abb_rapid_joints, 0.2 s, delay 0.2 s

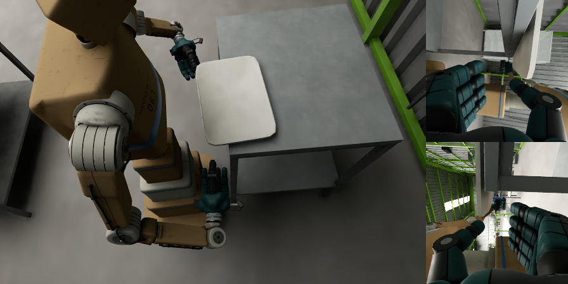R joints -15 18 76 109 -93 61, 253 -143 920, 11 99 0, 2 -1 -100, 52, tips 0 -40 180, 43 37 183, 14 37 183, -14 37 183, -43 37 183. L joints -10 42 41 -53 104 -135, 217 420 897, 31 -94 -15, 9 -13 99, 52, tips 0 40 180, 43 -37 184, 14 -37 184, -14 -37 184, -43 -37 184. Torso joints 685. Camera 275 -513 1951, -1 43 -90, 99 -12 -7
T_ROB_R: MoveAbsJ [-15.1,18.3,76.3,109.0,-92.8,61.2], vmax, fine, tool0;
T_ROB_R: g_MoveTo 51.8;
T_ROB_R: Set_thumb [0.0,-40.2,180.5];
T_ROB_R: Set_index [42.7,37.4,183.2];
T_ROB_R: Set_middle [14.2,37.4,183.2];
T_ROB_R: Set_ring [-14.2,37.4,183.2];
T_ROB_R: Set_little [-42.7,37.4,183.2];
T_ROB_L: MoveAbsJ [-10.0,42.1,40.6,-53.4,104.3,-134.6], vmax, fine, tool0;
T_ROB_L: g_MoveTo 51.6;
T_ROB_L: Set_thumb [0.0,40.2,180.2];
T_ROB_L: Set_index [42.7,-37.2,183.6];
T_ROB_L: Set_middle [14.2,-37.2,183.6];
T_ROB_L: Set_ring [-14.2,-37.2,183.6];
T_ROB_L: Set_little [-42.7,-37.2,183.6];
Set_torso [685.4];

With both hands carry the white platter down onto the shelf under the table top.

T_ROB_R: MoveAbsJ [-15.5,18.1,76.4,109.2,-92.6,61.8], vmax, fine, tool0;
T_ROB_R: g_MoveTo 51.4;
T_ROB_R: Set_thumb [0.0,-40.2,180.6];
T_ROB_R: Set_index [42.7,37.5,183.1];
T_ROB_R: Set_middle [14.2,37.5,183.1];
T_ROB_R: Set_ring [-14.2,37.5,183.1];
T_ROB_R: Set_little [-42.7,37.5,183.1];
T_ROB_L: MoveAbsJ [-7.2,39.2,35.8,-48.6,108.6,-137.1], vmax, fine, tool0;
T_ROB_L: g_MoveTo 51.5;
T_ROB_L: Set_thumb [0.0,40.1,180.3];
T_ROB_L: Set_index [42.7,-37.3,183.6];
T_ROB_L: Set_middle [14.2,-37.3,183.6];
T_ROB_L: Set_ring [-14.2,-37.3,183.6];
T_ROB_L: Set_little [-42.7,-37.3,183.6];
